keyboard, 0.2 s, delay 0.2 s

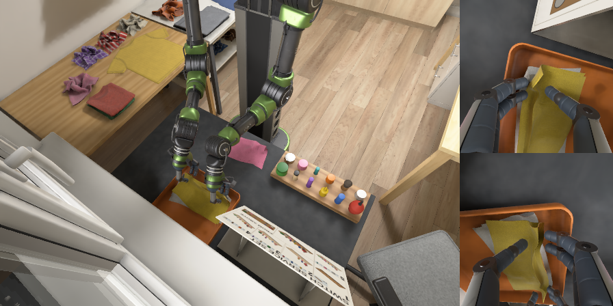R -238 960 474, 6 99 -15, 57 9 81, 26, tips 0 -22 145, 12 21 147, -12 21 147. L -97 959 378, 12 98 -19, -43 -12 -89, 26, tips 0 22 145, 12 -21 146, -12 -21 146. Base. Camera 1000, -6 85 52, 100 7 0

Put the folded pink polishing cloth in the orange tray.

R> r15 w3 i1 j1 L> r15 w4 i1
